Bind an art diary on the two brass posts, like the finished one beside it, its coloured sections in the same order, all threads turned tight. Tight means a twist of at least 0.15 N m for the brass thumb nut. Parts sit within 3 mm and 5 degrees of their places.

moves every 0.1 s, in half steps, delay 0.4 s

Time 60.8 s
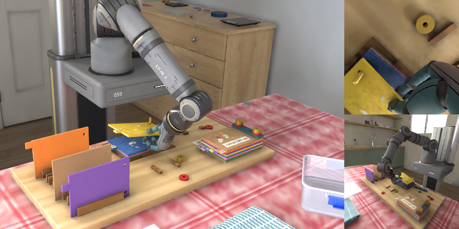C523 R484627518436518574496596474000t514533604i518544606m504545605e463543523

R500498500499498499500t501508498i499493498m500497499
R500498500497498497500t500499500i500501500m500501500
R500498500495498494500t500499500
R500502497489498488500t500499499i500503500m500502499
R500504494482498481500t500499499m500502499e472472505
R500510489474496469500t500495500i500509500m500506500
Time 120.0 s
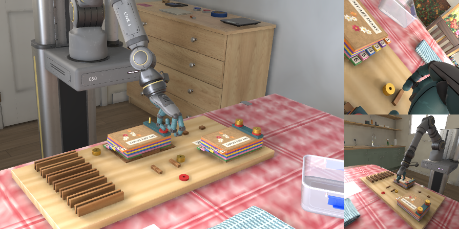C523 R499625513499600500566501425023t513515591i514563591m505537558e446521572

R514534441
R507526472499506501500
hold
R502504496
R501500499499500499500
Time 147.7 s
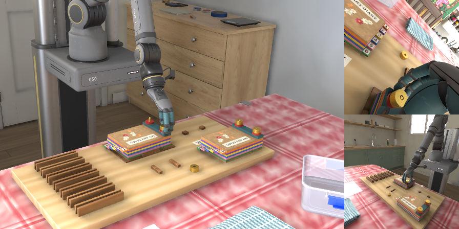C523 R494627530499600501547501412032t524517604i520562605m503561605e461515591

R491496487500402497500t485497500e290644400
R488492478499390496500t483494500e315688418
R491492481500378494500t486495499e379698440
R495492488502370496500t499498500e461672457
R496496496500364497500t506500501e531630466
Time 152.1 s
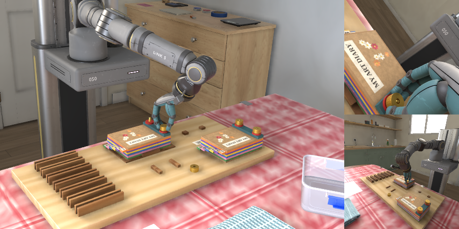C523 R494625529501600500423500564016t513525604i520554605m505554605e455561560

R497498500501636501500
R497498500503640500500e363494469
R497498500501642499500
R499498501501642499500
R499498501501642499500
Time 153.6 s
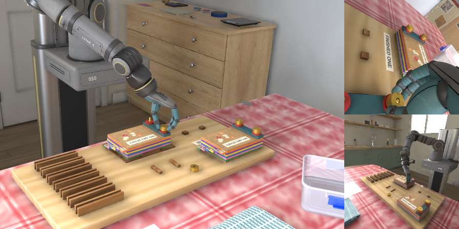C523 R494625529498600500599502489015t512526604i521554605m506554605e408538560

R499498496499586501500
R499498496499586501500
R500500497500590503500
R500500497498592504500i498492498
R500502497498602504500
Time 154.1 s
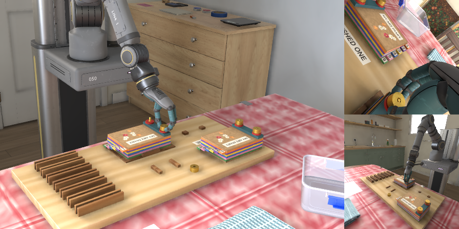C523 R494625530501600501572500431015t512527604i521554605m506555605e443514578

R503498497497614503500
R507496496496626501500t499512496m499498499e621678649
R510494496496634501500e583678590
R509496498497638503500e549650520
R504498499498640504500e527618461
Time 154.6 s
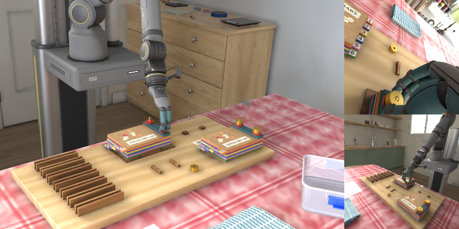C523 R493625529500600502514502401015t516526604i521555605m506552604e472519603

R501500499500640503500t503514496i499495499m500498500
R500500500501642504500
R497500500503642503500
R497500500503642503500
R496502498503640503500i499493497m500496498
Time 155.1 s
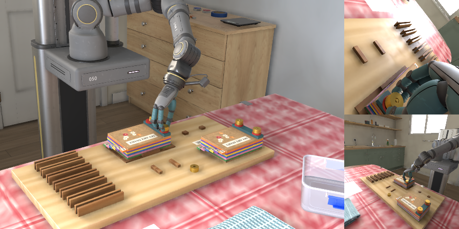C523 R494625529502600501427502432015t512525604i520553605m505552604e490550619

R494500500504640502500
R494500500504630502500
R494498500503610500500
R494498500503580500500
Rt506512496i499493498
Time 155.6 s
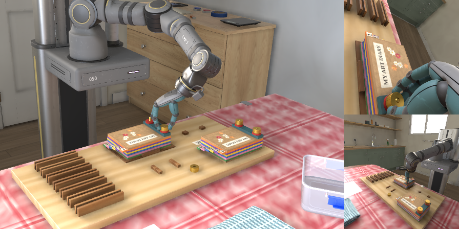C523 R495625529501600499404501527015t511526604i520554606m505554605e486560593

R496500501504520499500
hold
R497502500503500500500
hold
hold
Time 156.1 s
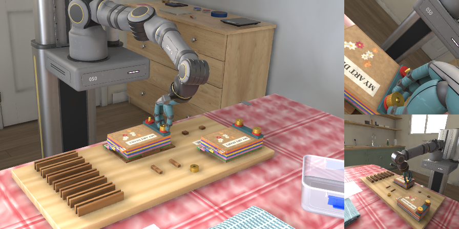C523 R494625528500600499446501584015t511526604i520554605m504554604e476562576

R496500501
hold
hold
R499500499500500500500
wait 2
R497500500
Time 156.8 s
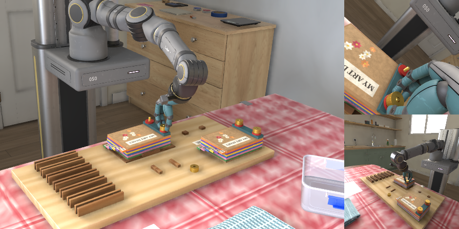C523 R494625528500600499449501586015t512527604i520555605m504554604e475562575

hold
R497500500503498500500
Re496498493
Rt503510497m500496499
R496500501503496500500t501504499i499496499m500498500
R496502501503494500500t500499500i500501500m500501500
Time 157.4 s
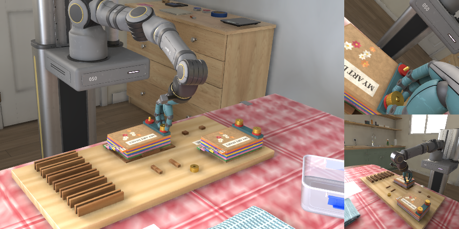C523 R495624528500600499449501586015t513527604i520555605m504554604e475562575

R496502501503490500500
R497502503501488501500t501499500i500502500m500502500
R498502504501472501500t501498500i500502500m500502500
R500502503500450500500t501497500i500504500m500504500
R500500503501422499500t500493500m500505500
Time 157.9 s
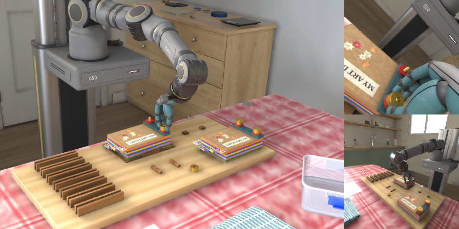C523 R494624528500600499448501585018t512526604i520556605m504555605e474561575

R500500500500396500500m501503500
R501498501500378500500e557460597
R500498503499370501500i500501500
R500498503500366503500
R498498504500366503500m500501500
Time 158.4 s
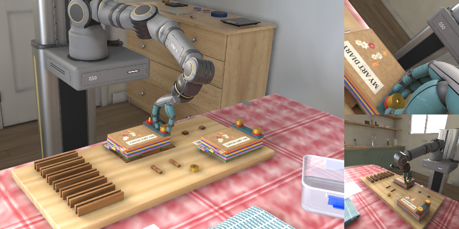C523 R494625528501600500423501564027t513520604i520560605m504560605e478561579

R499498501500366503500
R499498501499366501500
R499500501499366501500
R498500504500366500500
R498500504500366500500
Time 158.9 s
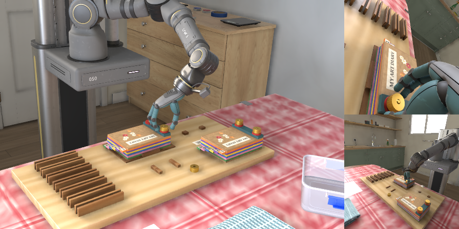C523 R495625529501600500403501476031t512517604i520561605m505561605e488551602

R497500503500368500500
R496502501499370499500
R497500500499372499500
R501496499497376497500e371416363
R506492497497384497500e368444369
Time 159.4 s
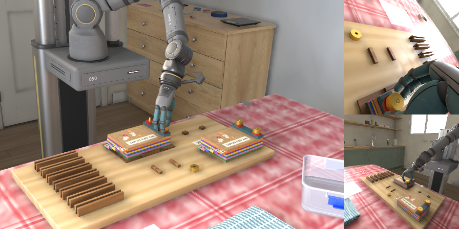C523 R494625529500600501465501406032t512517604i520561605m505561605e485534616

R506492497499392496500e368470380
R503494497502406496500e371490393
R500494497502416496500
R499494493500424497500e402514427
R499494490499418496500
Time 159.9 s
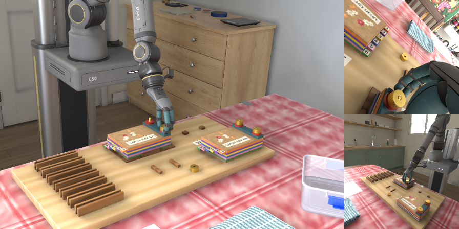C523 R494626530499600500551501414032t512517604i520561605m505561605e464515594

R499498493499402499500
R494502497501384501500
R492504500501372504500
R492504500501368504500
R493502501500366503500
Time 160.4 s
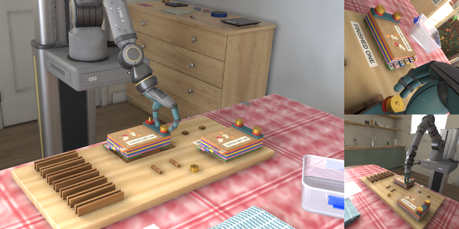C523 R495624529501600499592498461032t512517604i520561605m505561605e442515576

R494502500501368501500
R494502500501368501500e563590477
R496502498501368501500e582598495
R499498499500368500500e592600511
R503496500500368500500
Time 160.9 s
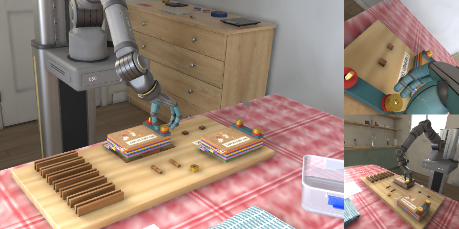C523 R494625529501600499586500551032t512517604i520561605m505561605e446526568

R504496502500368500500e567592523
R501498501500368500500e562578532
R503500503500368500500e566558545
R504498502500368500500e567530561
R504498502500368500500e572502581
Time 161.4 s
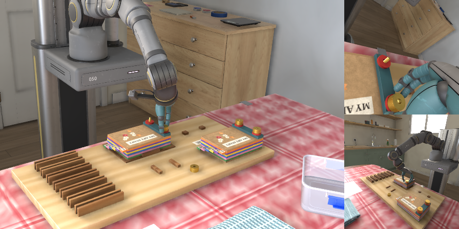C523 R494625528500600500508500600032t512517604i520561605m505561605e461546566

R500496500500386500500e569492583
R499496499500426500500
hold
hold
hold
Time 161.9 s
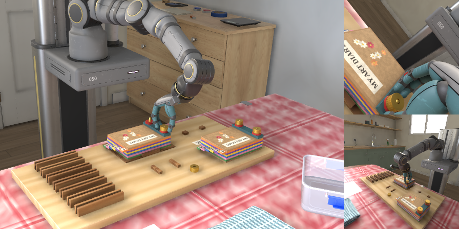C523 R494625529501600500423500563032t512517604i520561605m505561605e475556576

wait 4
R500500500
hold
hold
R499500499
hold
hold
Rt500502500i500498500m500498500
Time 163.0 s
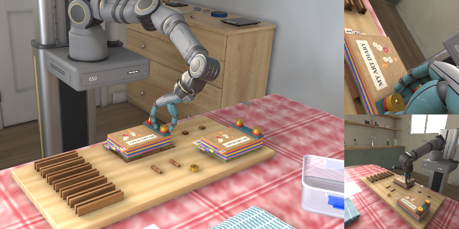C523 R494625529500600500410500544032t512517604i520561605m505561605e481555584

Rt500507500i500492500m500493500
Ri500493500
Rt501506499i500497499m500498499
Rt500499500i500499500m500499500
Ri500496500m500496500
R497498500i500497501m500497501
Ri500496500m500496500
Rt501506499i499498499m500498499
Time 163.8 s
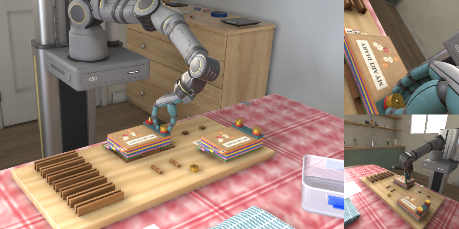C523 R494625529500600500410500544020t513523604i520555605m505556604e481555584

Rt502516496i499493497m500494497
Rt503524492i498489496m499490495
Ri498489496m499489495
R500498500500504500500t502522492i498488496m499488495
R500498500500524500500
R500498500500552500500
R499500499500588500500
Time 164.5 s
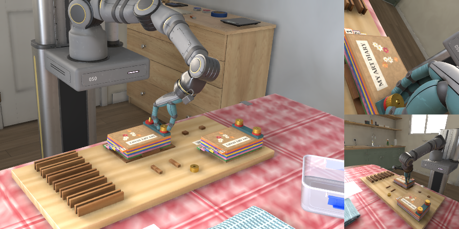C523 R494625529500600500410500544015t513525604i520552605m505553605e481555584

R497500500500612500500
R497498500500612500500
R499498499503598500500
R499498499501586499500
R499500499501578499500
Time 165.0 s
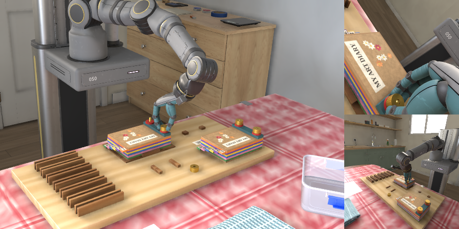C523 R494625529500600500424500565014t513526604i520551605m504553605e477558579

R499498499500576500500
R499500499500576500500
R499500499500576500500t501522491
R499500499500576500500
R499498499500574500500
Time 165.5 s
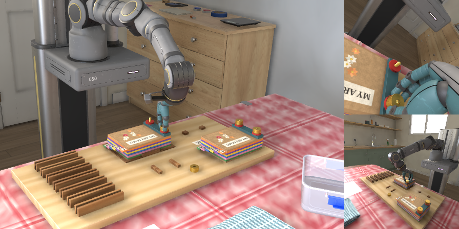C523 R494625529500600500485500599014t513526604i520551605m504553605e471556572

R499498499500574500500
R499500499500574500500
R499500499500576500500
R499500499500576500500
R499500499499576501500
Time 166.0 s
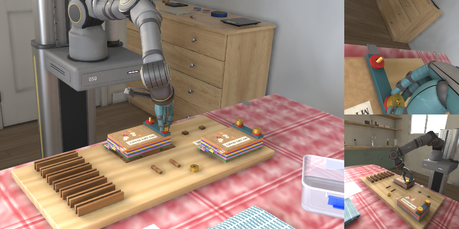C523 R494625529500600500539500592014t512526604i520551605m504553605e471548573

R499500499499576501500
R499500499499576501500t506521492m500486494
R499500499499576501500
R500500497499574501500
R497500497499574501500
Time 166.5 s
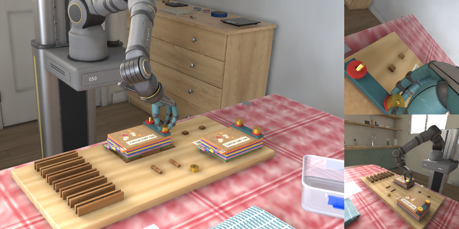C523 R494625529501600501581499558014t510526603i520551605m504554605e471538578

R497500497500576500500t509522492
R497500497500576500500
R497500497500574500500
R497500497500562503500e506478538
R497500497500546503500t512521492i497490496
